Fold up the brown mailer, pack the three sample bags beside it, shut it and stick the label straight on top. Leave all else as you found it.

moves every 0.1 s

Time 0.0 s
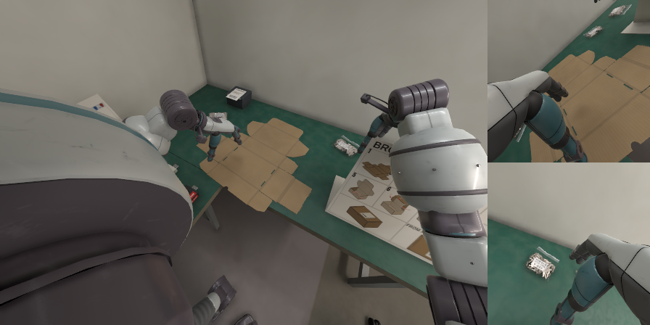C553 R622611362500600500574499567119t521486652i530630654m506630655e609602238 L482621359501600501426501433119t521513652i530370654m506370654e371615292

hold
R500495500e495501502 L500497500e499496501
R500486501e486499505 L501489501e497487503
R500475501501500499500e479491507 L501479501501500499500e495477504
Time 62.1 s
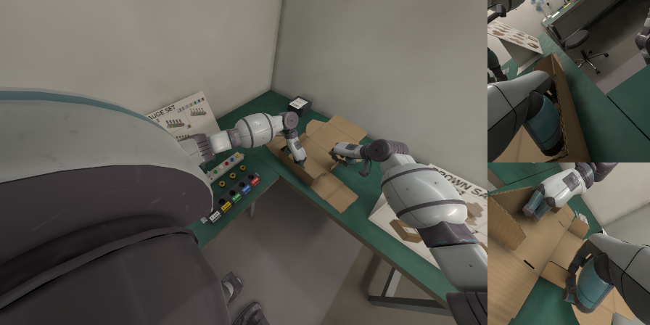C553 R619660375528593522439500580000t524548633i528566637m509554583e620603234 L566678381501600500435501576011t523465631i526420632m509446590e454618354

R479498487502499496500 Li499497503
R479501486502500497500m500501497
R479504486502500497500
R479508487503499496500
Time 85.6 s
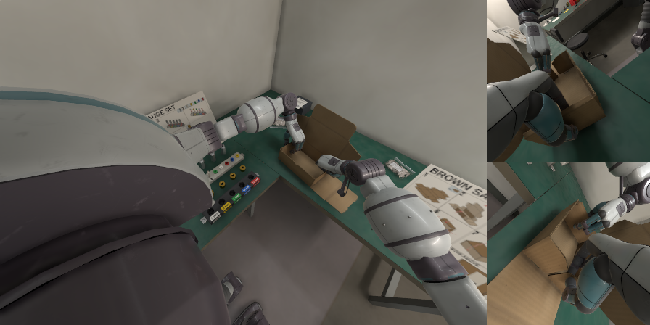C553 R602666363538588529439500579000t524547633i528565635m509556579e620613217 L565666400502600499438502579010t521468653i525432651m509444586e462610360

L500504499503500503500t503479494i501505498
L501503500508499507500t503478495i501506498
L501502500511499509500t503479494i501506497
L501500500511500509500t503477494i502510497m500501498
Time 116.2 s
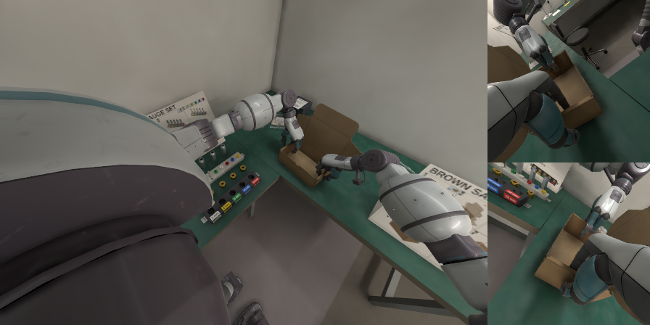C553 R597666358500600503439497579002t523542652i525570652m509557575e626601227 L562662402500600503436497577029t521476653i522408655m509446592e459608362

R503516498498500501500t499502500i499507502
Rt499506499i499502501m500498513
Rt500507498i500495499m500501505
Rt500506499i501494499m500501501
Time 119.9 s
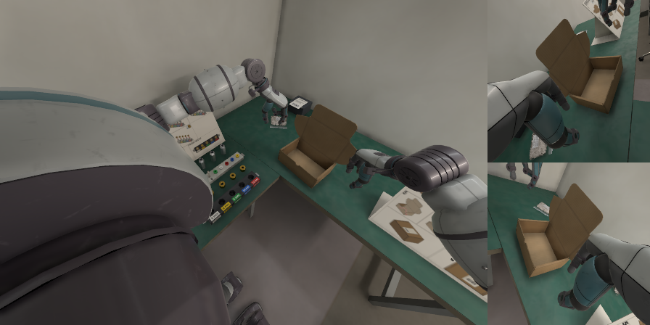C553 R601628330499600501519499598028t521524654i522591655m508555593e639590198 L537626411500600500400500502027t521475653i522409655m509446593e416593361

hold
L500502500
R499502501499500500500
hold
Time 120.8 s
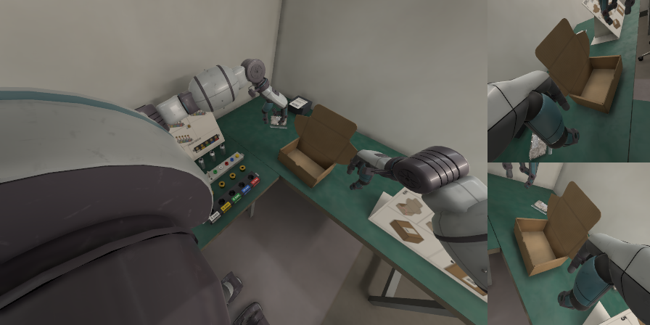C553 R601628329500600500520500598028t521524654i522591655m508555593e639590197 L537627411500600500400500503027t521475653i522409655m509446593e415593360

hold
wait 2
Lt500501500i500498500
Lt500508502i499490502
Lt500521502i499476502
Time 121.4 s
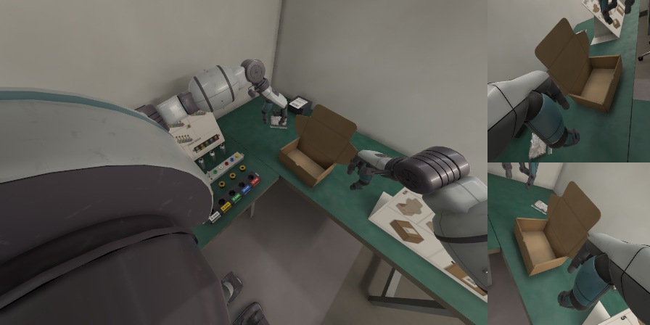C553 R601628329500600500520500598028t521524654i522591655m508555593e639590197 L536627411500600500400500503035t521480654i521403656m509446593e415593360

Lt501530500i500472500
Lt501530497i501474496
Lt500520496i500484496
Li500492497
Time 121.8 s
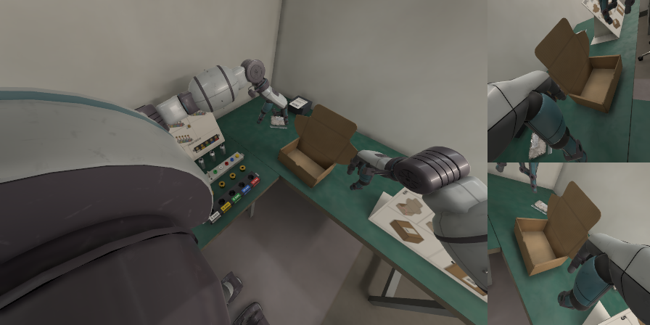C553 R601628329500600500520500598028t521524654i522591655m508555593e639590197 L536627411500600500400500503079t522511653i522376654m508446593e415593360

hold
Lt500501500i500497499
Lt500494502i500501501
L504504509500494500500t500490502i500504501
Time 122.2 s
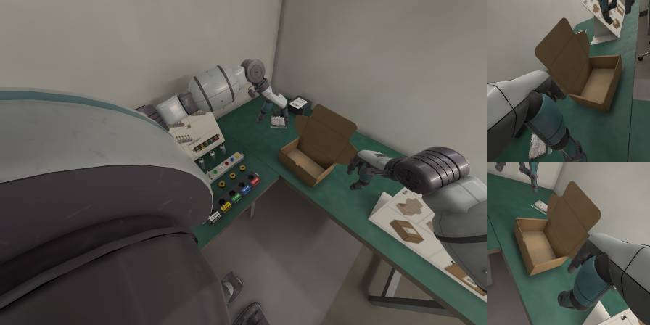C553 R601628329500600500520500598028t521524654i522591655m508555593e639590197 L537627411500600500400500502080t521511653i522375654m508446593e415593360

L508509521500487500500t500487501i500509501
R500501500 L510512529500482500500t500488500i500510500
L511512531501481500500t500490499i500510499
L511511530501482500500t500491500i500510500
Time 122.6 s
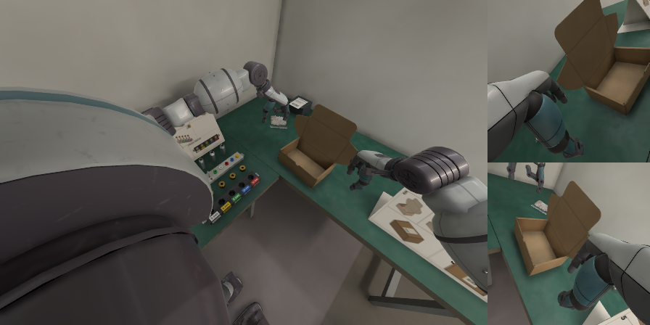C553 R601628329500600500520500598028t521524654i522591655m508555593e639590197 L541632423500600499403500477058t522496653i522388654m508446593e420596361

L511511529501482500500t500491500i500510500
L510511530501481500500t500491496i500511494
L510512530502481500500t501489489i501511488
L510512530502482500500t502490485i502510483
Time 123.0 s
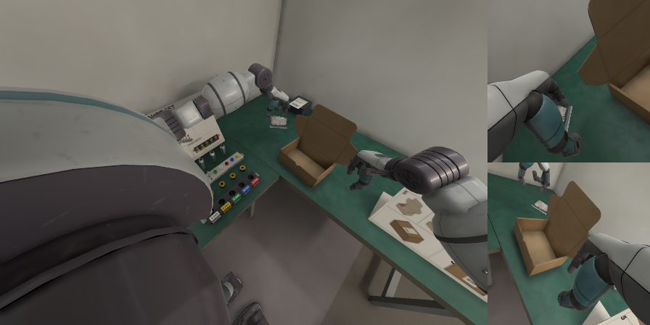C553 R601628329500600500520500598028t521524654i522591655m508555593e639590197 L545636436500600499412500452038t522483647i522403646m508446593e428600362

L511512529502482500500t502493486i502504490
L511511530501481500500t501495490i501503492
L511511530501481500500t500496494i500501498
L510511530502481501500i501502497
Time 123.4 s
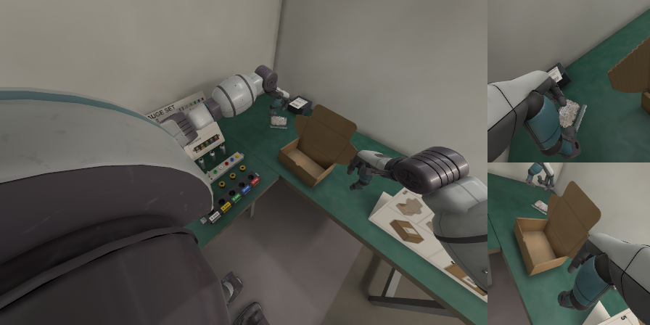C553 R601628329500600500520500598028t521524654i522591655m508555593e639590197 L549641448501600498428499431029t524476634i524407636m508446593e439603363

L510512529502482501500t501499499
L511511529502482501500
L511511530502481500500t501500500
L511511530502481500500t499500500
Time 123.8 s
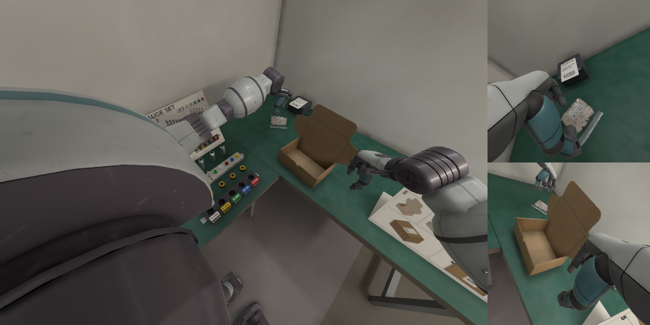C553 R601628329500600500520500598028t521524654i522591655m508555593e639590197 L553646461501600499449499414027t525475633i525408635m508446593e452605363

L510512530502482501500t499500500
L510511530502482501500
L510510529502482501500
L507507519502487501500
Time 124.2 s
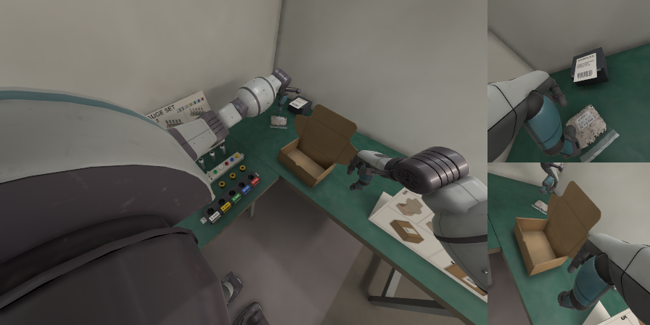C553 R601628329500600500520500598028t521524654i522591655m508555593e639590197 L557651473500600499472499404027t524475633i525408635m508446593e468603364

L504503508
hold
L499499500501500500500
L499501500
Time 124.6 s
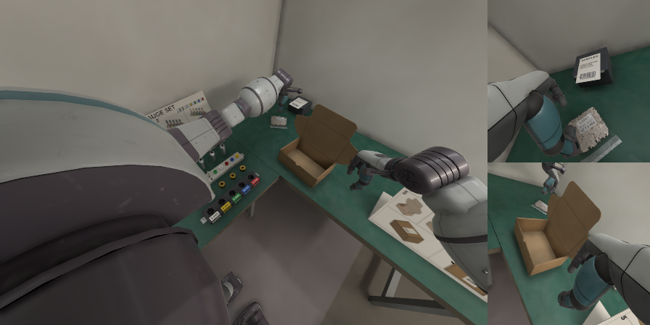C553 R601628329500600500520500598028t521524654i522591655m508555593e639590197 L557651474500600500474500403027t524475633i525408635m508446593e471602365

L499519498500498500500
L498541496500496500500
L498554496500496500500
L499551499
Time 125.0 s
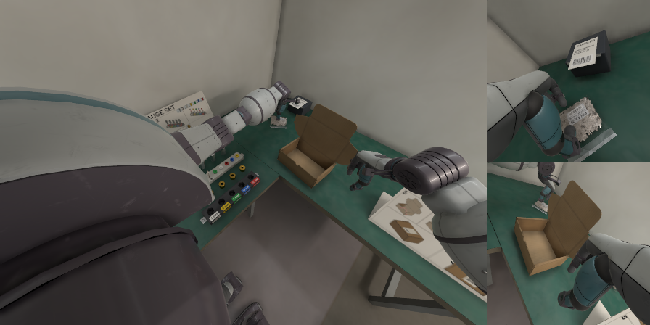C553 R600628329500600500520500598028t521524654i522591655m508555593e639590197 L557667473500600500479500402027t524475633i525408635m508446593e473606362

L500544499501499500500
L499538499
L500524499
L499518498t500497500i499501502
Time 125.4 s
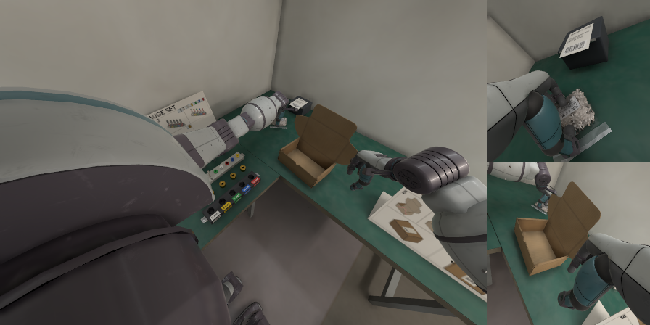C553 R601628330500600501520499598028t521524654i522591655m508555593e639590198 L558677474501600501479502402026t524474632i525409633m508446593e478609361

Lt501496501i500503502
Li500498502
Lt501500501i500500502
Lt502491499i501507500m500500497
